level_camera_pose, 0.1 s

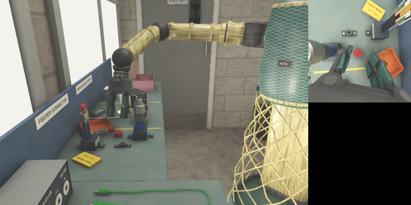R -161 350 875, -11 94 -33, -94 0 34, 48. Base. Camera 449, -1 33 94, 100 3 0
R460587469489594467406500534048 B500500500

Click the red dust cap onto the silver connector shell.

R459592468493593463402500519048
